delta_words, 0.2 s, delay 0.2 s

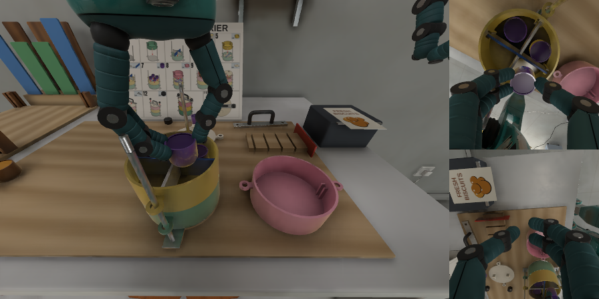R 249 8 209, 0 100 1, -2 1 -100, 10, tips 0 -14 146, 12 14 147, -12 13 147. L -49 88 140, 0 100 0, 88 0 47, 25, tips 0 22 145, 12 -20 146, -12 -21 147. Base. Head 0 37. Camera 232, 0 60 80, 100 0 0

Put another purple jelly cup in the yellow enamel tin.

R right 0 close 1t500500500i500499500m500499500 L right 5 down 21 near 7 close 15t500484494i500512496m500513496 B500500500
